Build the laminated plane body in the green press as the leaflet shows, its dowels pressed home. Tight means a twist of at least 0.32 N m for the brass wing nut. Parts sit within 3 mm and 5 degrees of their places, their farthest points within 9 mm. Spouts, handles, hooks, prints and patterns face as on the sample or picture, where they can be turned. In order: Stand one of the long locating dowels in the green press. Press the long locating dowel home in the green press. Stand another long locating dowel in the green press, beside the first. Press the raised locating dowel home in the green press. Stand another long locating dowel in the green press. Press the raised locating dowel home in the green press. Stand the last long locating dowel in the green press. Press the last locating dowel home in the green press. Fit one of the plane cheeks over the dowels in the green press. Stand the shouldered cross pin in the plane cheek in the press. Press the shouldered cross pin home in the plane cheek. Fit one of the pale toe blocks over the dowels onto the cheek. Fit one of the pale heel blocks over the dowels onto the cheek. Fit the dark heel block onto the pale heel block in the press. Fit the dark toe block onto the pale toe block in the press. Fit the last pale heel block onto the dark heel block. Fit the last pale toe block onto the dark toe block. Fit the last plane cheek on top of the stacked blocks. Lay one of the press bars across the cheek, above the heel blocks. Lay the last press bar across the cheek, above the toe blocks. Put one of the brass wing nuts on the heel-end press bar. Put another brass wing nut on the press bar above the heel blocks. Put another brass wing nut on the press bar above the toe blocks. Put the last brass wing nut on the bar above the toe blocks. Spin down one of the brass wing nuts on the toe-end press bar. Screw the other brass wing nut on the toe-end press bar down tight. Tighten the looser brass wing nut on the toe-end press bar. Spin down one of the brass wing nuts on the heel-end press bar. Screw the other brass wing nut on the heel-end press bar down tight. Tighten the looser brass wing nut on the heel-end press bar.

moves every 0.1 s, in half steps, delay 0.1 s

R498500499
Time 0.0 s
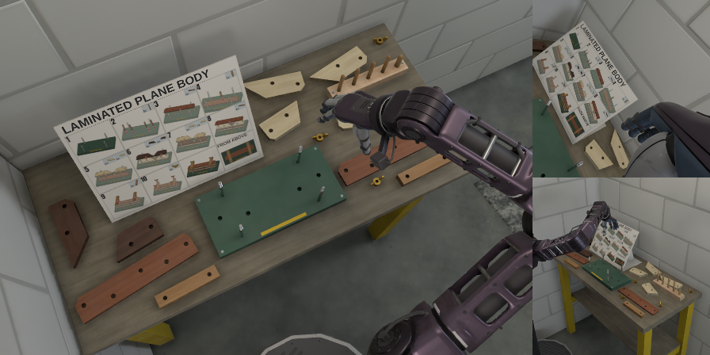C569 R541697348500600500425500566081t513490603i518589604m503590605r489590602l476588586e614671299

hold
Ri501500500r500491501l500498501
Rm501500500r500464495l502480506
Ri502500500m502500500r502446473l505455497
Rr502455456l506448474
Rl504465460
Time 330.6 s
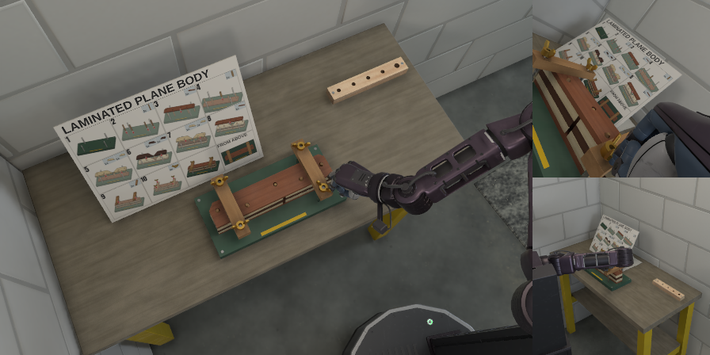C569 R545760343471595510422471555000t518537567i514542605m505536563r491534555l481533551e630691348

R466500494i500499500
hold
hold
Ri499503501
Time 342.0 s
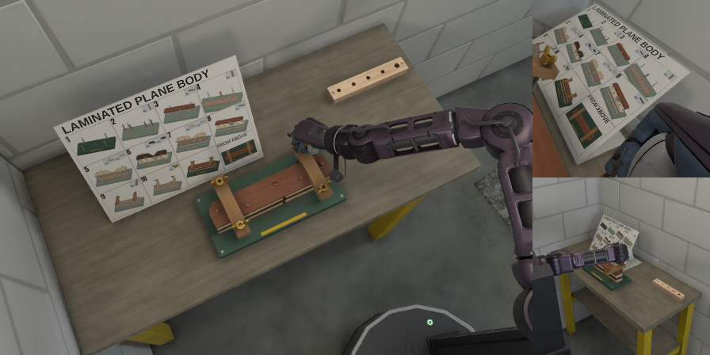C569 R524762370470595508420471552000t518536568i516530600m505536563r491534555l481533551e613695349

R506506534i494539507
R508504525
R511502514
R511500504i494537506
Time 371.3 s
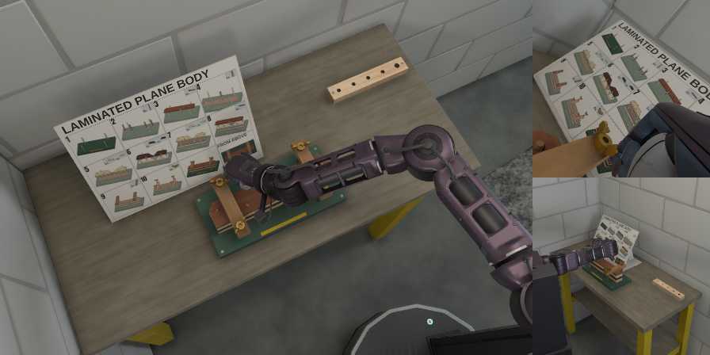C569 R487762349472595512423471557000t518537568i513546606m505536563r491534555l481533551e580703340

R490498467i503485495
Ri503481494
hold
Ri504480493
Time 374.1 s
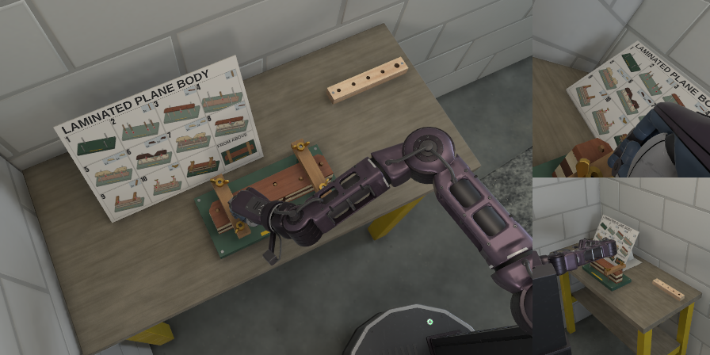C569 R491760327472595510421471554000t518537568i515539604m505536563r491534555l481533551e580704340

R533506501i500499500
R541500490
R536498479i500501500
R524500480
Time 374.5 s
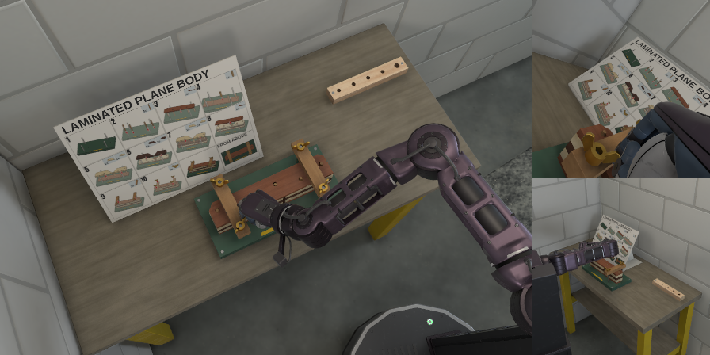C569 R496762327471595510421471554000t518537568i513546606m505536563r491534555l481533551e583703341

Ri501492498
R508498492i502486496
Ri502485496
Ri503484496
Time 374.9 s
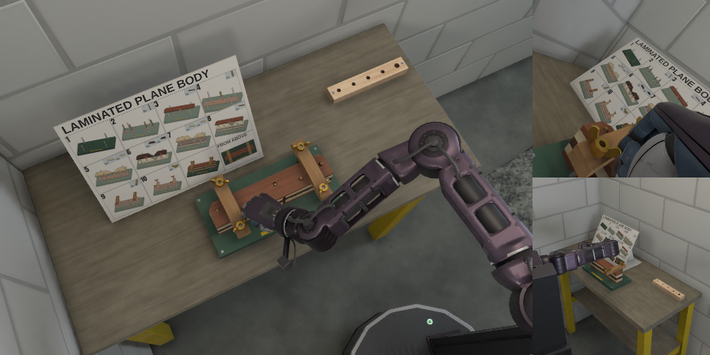C569 R498762326471595510422471555000t518537568i513551607m505536563r491534555l481533551e584703342

Ri503484495
Ri503483495
R506502488i502485495
R507502484
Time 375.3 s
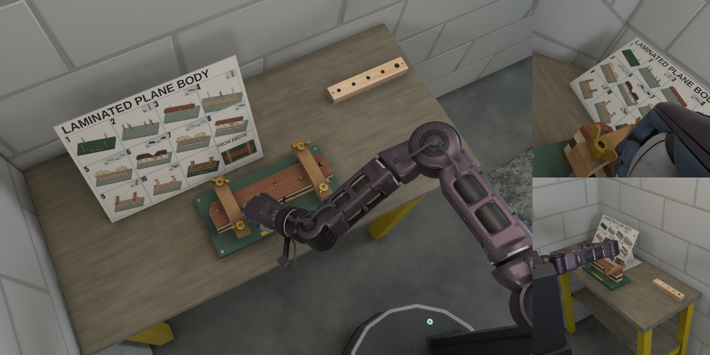C569 R498762326471595510422471555000t518537568i515545606m505536563r491534555l481533551e584703342

R508502480i501487495
R505502478i502487495
R503502477i502486495
R500502475
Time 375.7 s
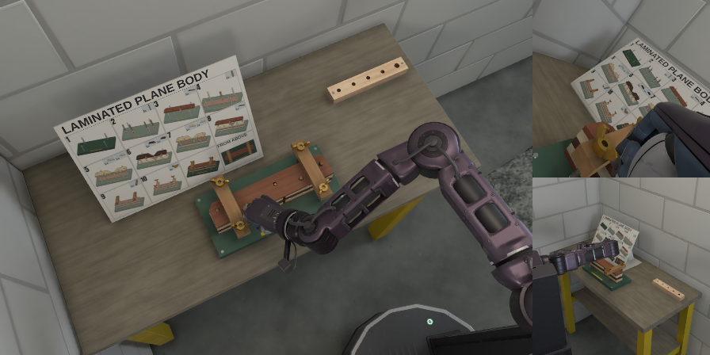C569 R498762324472595510422471555000t518537568i514544606m505536563r491534555l481533551e583703341

R498502474
R494502475i503485494
R492502475
R490502474
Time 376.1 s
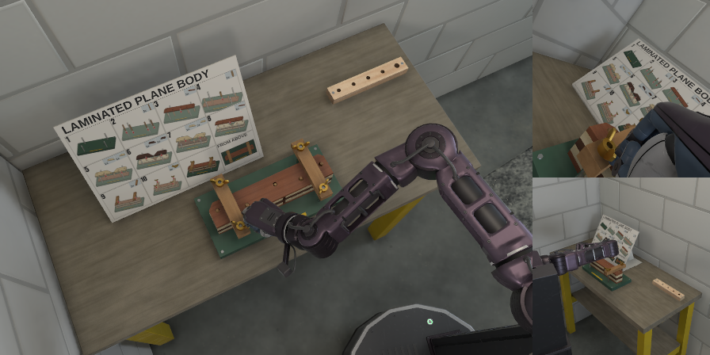C569 R498762323472595510422471555000t518537568i514541605m505536563r491534555l481533551e582703341

R488502474
R486502477i502488495
R484502477
R499500496500500500500i502489495
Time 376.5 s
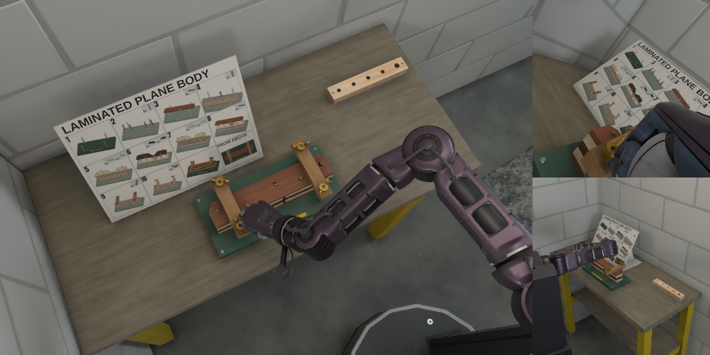C569 R497762322472595511422471556000t518537568i515537604m505536563r491534555l481533551e580704340

hold
Ri501493497
Ri501496498
hold
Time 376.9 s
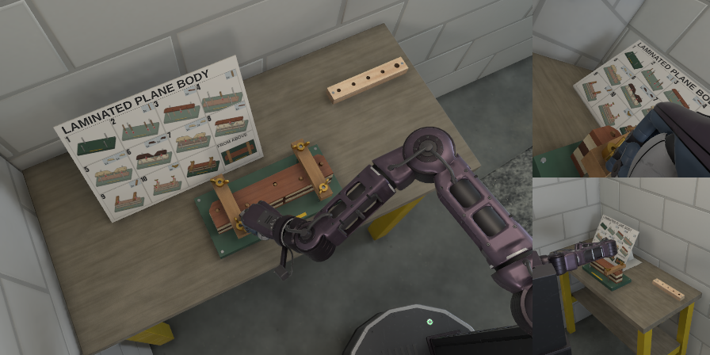C569 R497761321472595511422471556000t518536568i516534602m505536563r491534555l481533551e581704340

Ri500497499
Ri500498499
R496500491i500499499
R495500487500498500500
R492502483
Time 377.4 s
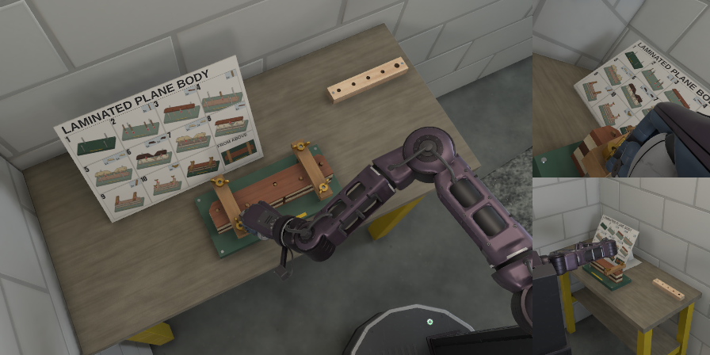C569 R497762321472595511422471556000t518536568i516533601m505536563r491534555l481533551e581704340

R490502482i500501501
R485502481498498500500i499502501
R481504482
R478502487i499504502
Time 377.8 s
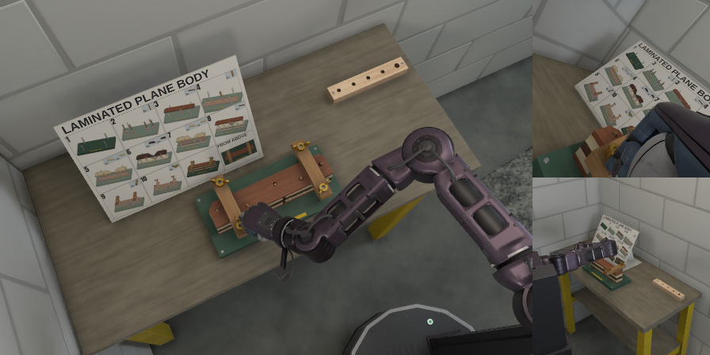C569 R497762320471595510422471555000t518536568i516534602m505536563r491534555l481533551e580704339

R477502489i499506502
R475502489500498500500
R473502492i498508503
R473502492i498509503
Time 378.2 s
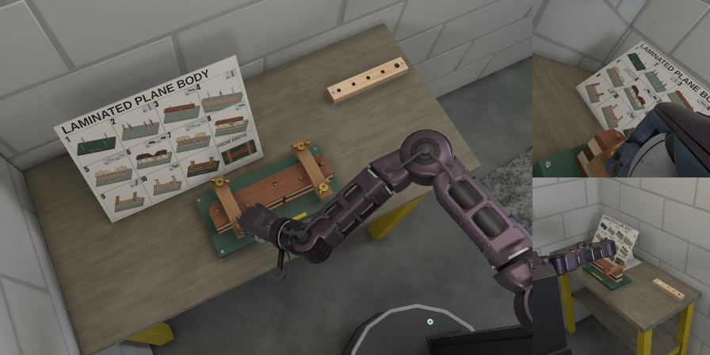C569 R495762320472595510422471555000t518535568i516532601m505536563r491534555l481533551e578705338

R474502494i498510504
R472504496i497513505
R473504498i497514505
R497504497500500500500i496517506
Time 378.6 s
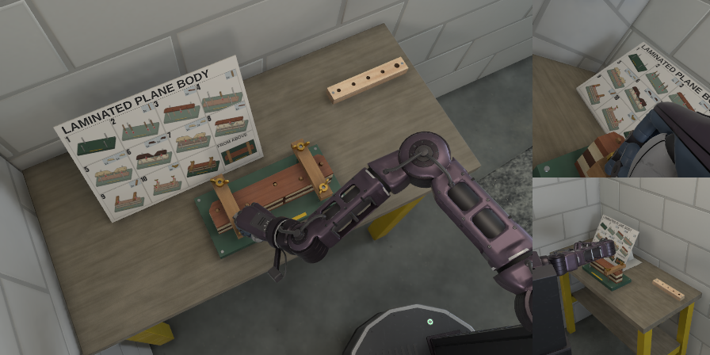C569 R493762320472595510421471555000t518535568i516529600m505536563r491534555l481533551e577705338

hold
R493504497i496518506
Ri496518505
Ri496519505
Ri496519505
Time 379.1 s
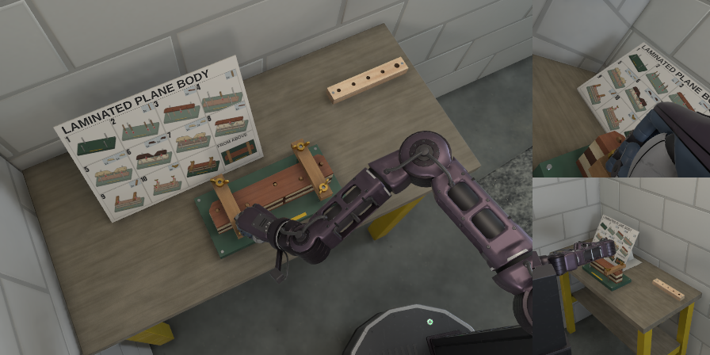C569 R494762319472595510421471555000t518536568i516534602m505536563r491534555l481533551e578705338

R484504500i496520505
R478504501i496520505
R471506501i496522506
R467508499i495524506
R467508498
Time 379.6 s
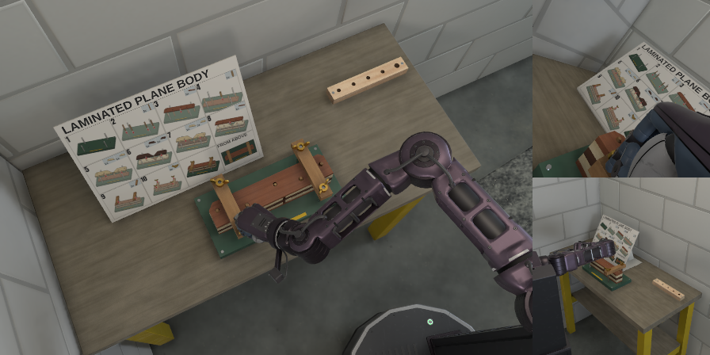C569 R494762320472595510421471555000t518536568i516531601m505536563r491534555l481533551e577705338

Ri494530508
Ri494532509
Ri494534508
Ri493535508
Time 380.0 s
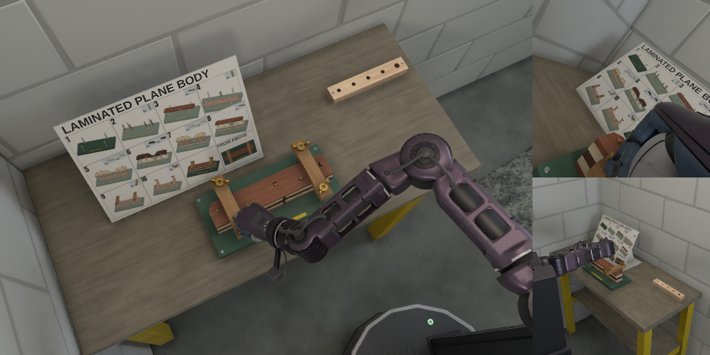C569 R493762320471595510422471555000t518536568i517529600m505536563r491534555l481533551e577705337

R474508494i493535509
R488504493i492540511
R503500493i492543510
R511498495i492542508
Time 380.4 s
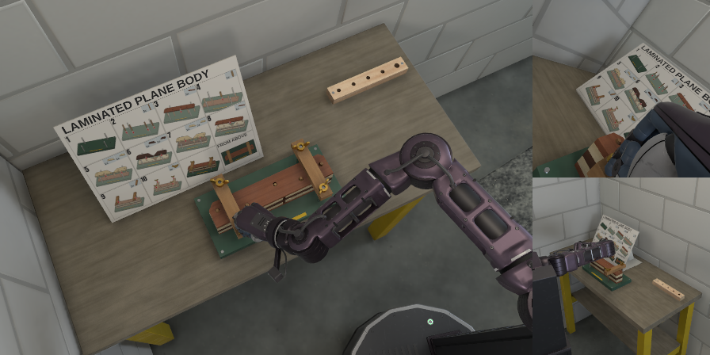C569 R494762320471595510421471554000t518537568i517529598m505536563r491534555l481533551e577705338

R515492501500500500500i493538506
R510478508i494530504
R506460509i496523503
R503438497i497514501
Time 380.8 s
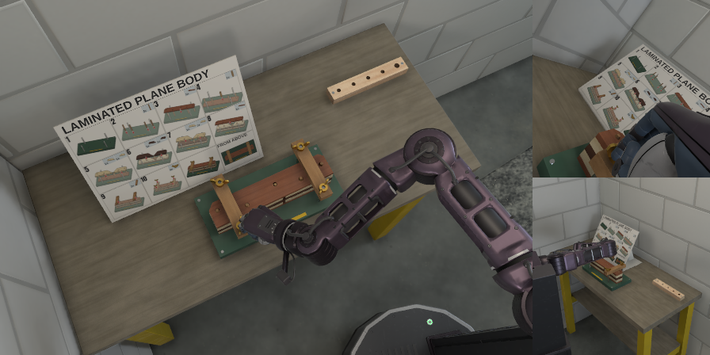C569 R497760319471595510421471554000t518537568i513552606m505536563r491534555l481533551e581704340

R512424481i502483499
R526428451i503475498
R535444432i503477497
R529464438i502488498
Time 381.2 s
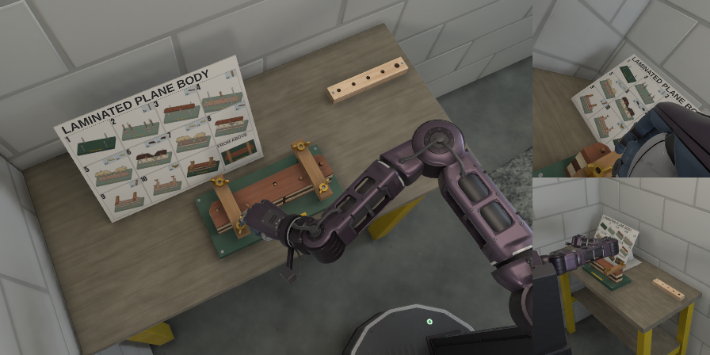C569 R500747316471595510421471554000t518537568i512553607m505536563r491534555l481533551e583701342

R518478455
R513486466i500498499
R514486472
R514484474i500499500e485422487
